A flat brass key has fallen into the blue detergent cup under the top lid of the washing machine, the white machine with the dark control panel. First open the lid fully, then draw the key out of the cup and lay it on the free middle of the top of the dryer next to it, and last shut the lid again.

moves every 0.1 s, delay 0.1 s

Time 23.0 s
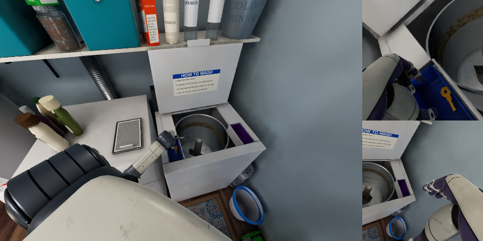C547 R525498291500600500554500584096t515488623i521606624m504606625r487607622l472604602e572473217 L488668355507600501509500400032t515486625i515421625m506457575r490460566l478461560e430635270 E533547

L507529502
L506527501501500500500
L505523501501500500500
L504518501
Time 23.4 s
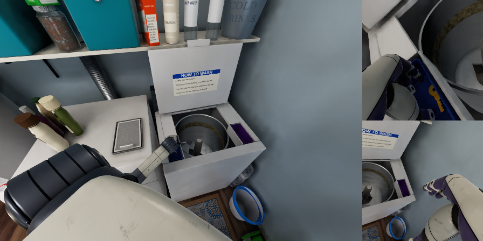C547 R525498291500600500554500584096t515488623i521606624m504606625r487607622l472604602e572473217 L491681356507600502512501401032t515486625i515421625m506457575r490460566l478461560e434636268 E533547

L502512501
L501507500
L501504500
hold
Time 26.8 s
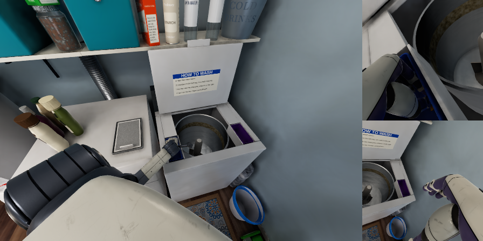C547 R525498291500600500554500584096t515488623i521606624m504606625r487607622l472604602e572473217 L492688356507600503512502401000t515464624i517449625m506457574r490460566l479461559e436637268 E533547

hold
Lt500495500
Lt500497499i500502499
Lt501495498i501505498m500500498r500499498l500500498
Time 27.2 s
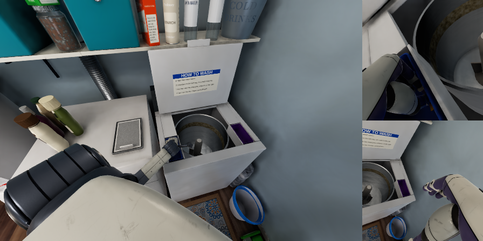C547 R525498291500600500554500584096t515488623i521606624m504606625r487607622l472604602e572473217 L492687356507600503512502401000t515461625i517449625m506457574r490460566l479461559e436637268 E533547

Li501506498m500500497r500500497
Lm500500497r500500497l500500497
Lm500500497r500500497
L500498500t500498500i500502500
L500495500t500509501i499490502m500500501r500500501l501500501e497499503
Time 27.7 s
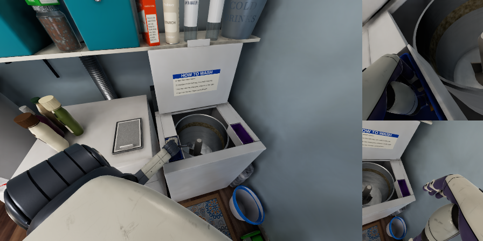C547 R525498291500600500554500584096t515488623i521606624m504606625r487607622l472604602e572473217 L492687356507600503512502401000t515460624i517449625m506456571r490460563l478461556e436637268 E533547

L500493501t500521501i498479501m500500504
L500492502t500524500i498474500m500500504r500499503l501501502
L500494501r500500502l500500502
Li500490499r500500502l500500502
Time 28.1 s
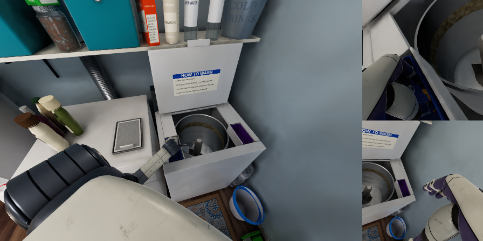C547 R525498291500600500554500584096t515488623i521606624m504606625r487607622l472604602e572473217 L492685357507600503512502401020t515478625i515431627m506456573r490460564l479461558e435636269 E533547

L500500500
hold
hold
hold
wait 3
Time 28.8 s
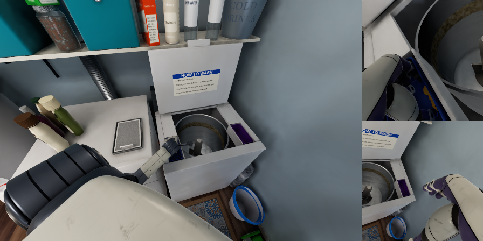C547 R525498291500600500554500584096t515488623i521606624m504606625r487607622l472604602e572473217 L492684357507600503512502401033t514486625i515421626m506457574r490460566l479461559e435636269 E533547

hold
L500503500
L500507500
L500508500500501500500
L500506500
L500505500500501500500
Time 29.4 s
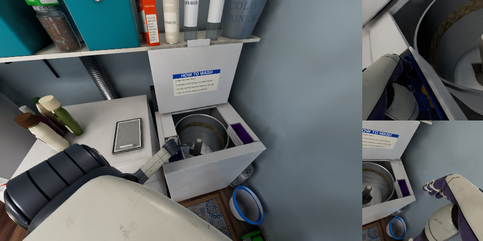C547 R525498291500600500554500584096t515488623i521606624m504606625r487607622l472604602e572473217 L492687357507600503511502401033t514486625i515421626m506457574r490460566l479461559e435636269 E533547

hold
L500502500
hold
L500500500
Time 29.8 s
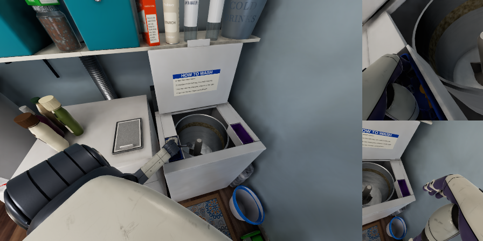C547 R525498291500600500554500584096t515488623i521606624m504606625r487607622l472604602e572473217 L492688357507600503510502401033t514486625i515421626m506457574r490460566l479461559e435636269 E533547

hold
hold
L500501500
hold
L500501500
Lt501499500
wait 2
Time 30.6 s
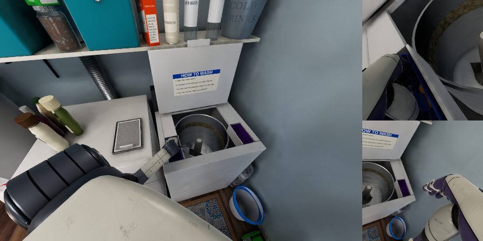C547 R525498291500600500554500584096t515488623i521606624m504606625r487607622l472604602e572473217 L492688357507600503510502401033t515486625i515420626m506457574r490460566l479461559e435636269 E533547

hold
L500501500i500501500
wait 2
Li500505500
hold
Li500505500
Li500506500
hold
Li501506500
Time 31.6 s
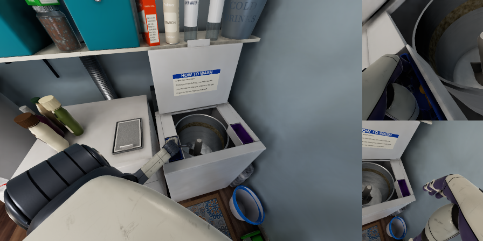C547 R525498291500600500554500584096t515488623i521606624m504606625r487607622l472604602e572473217 L492688357507600503510502401032t515486625i515423626m506457574r490460566l479461559e435636269 E533547

Li501507500
Li500507500
Lt500497500i500503499
Lt500493499i500505498m500500498r500500498l500500498
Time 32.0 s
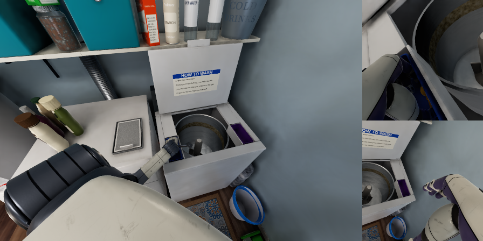C547 R525498291500600500554500584096t515488623i521606624m504606625r487607622l472604602e572473217 L492688357507600503510502401028t515486625i515430626m506457574r490460566l479461559e435636269 E533547

Lm500500497r500500497
Lm500500497l501500497
Lm500500497r500500497
L499502500m500500497r500500497l500500498
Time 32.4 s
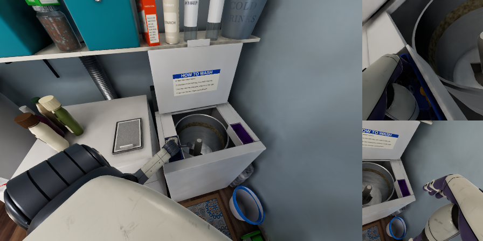C547 R525498291500600500554500584096t515488623i521606624m504606625r487607622l472604602e572473217 L492688357507600503510502401027t515485624i515429625m506456571r490460563l479461557e435636269 E533547

Lm500500497l500499498
Lt500493499i501506499m500500497r499499498
Lt500492499i501508499m500500497r499499498l500499498
L500501500m500500497r500499497l500499498
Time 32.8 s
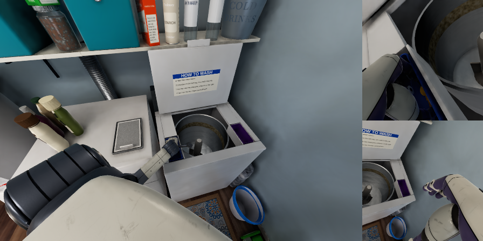C547 R525498291500600500554500584096t515488623i521606624m504606625r487607622l472604602e572473217 L492688357507600503510502401027t515485624i515429625m506456567r490459560l479460555e435636269 E533547

Ll500499498
L500500500m500499498r500499498l500499498
L499497500
L499493500
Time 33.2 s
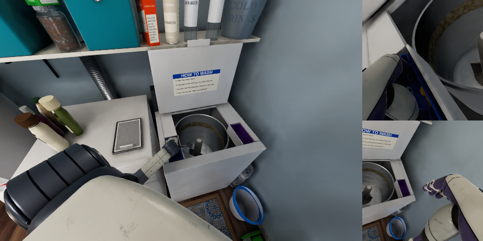C547 R525498291500600500554500584096t515488623i521606624m504606625r487607622l472604602e572473217 L492688357507600503510502401027t515485624i515429625m506456564r490458557l478459552e435636269 E533547

L500487500m500499499r500499499
L500482500
L500477500
L500473500
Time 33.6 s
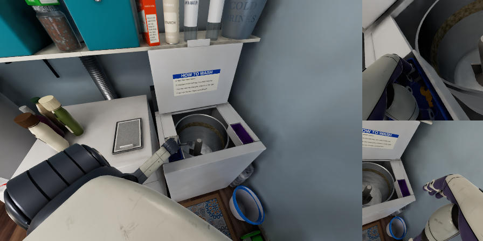C547 R525498291500600500554500584096t515488623i521606624m504606625r487607622l472604602e572473217 L492683356507600503510502401028t515485624i515430625m506455563r490457556l478458551e434636269 E533547

L500472500
L500473501e497498508
L501477500
L501482500
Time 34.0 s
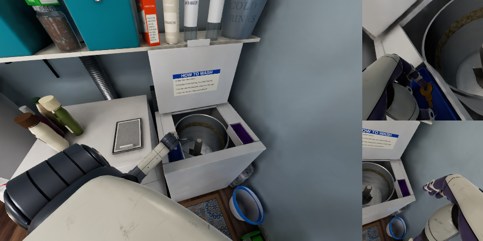C547 R525498291500600500554500584096t515488623i521606624m504606625r487607622l472604602e572473217 L492672357507600503510502401028t515485624i515430625m506455563r490457556l478458551e433636271 E533547

L500490500
hold
hold
hold
L498490500
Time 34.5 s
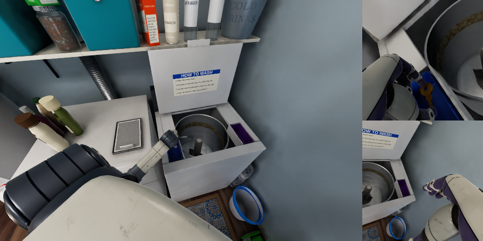C547 R525498291500600500554500584096t515488623i521606624m504606625r487607622l472604602e572473217 L492667357507600503510502401028t515485624i515430625m506455563r490457556l478458551e433636272 E533547

L495479499
L488468498
L480463498
L470461497500498500500
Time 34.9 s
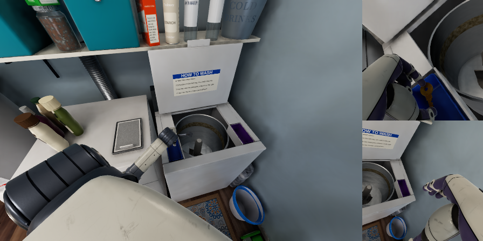C547 R525498291500600500554500584096t515488623i521606624m504606625r487607622l472604602e572473217 L490660356507600503510502401028t515485624i515430625m506455563r490457556l478458551e432635273 E533547

L462461496500496500500
L456465496500495500500e474490500
L454470496499495500500
L451475495499496501500
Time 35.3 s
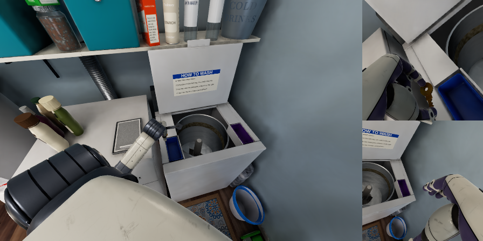C547 R525498291500600500554500584096t515488623i521606624m504606625r487607622l472604602e572473217 L475644355507600504515503401028t515485624i515430625m506455563r490457556l478458551e424632273 E533547

L449478495500496501500
L446481495500495500500
L446484495500495500500
L445487495500495500500
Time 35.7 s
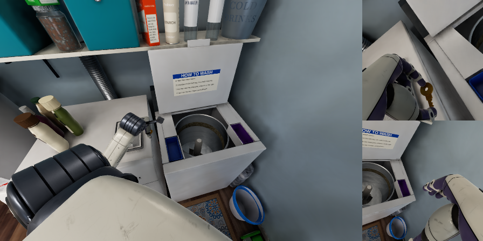C547 R525498291500600500554500584096t515488623i521606624m504606625r487607622l472604602e572473217 L457636353506600504520502402028t515485624i515430625m506455563r490457556l478458551e413627268 E533547

L445491495500495501500
L444494495500495501500
L444497495500495500500
L444499495500495500500
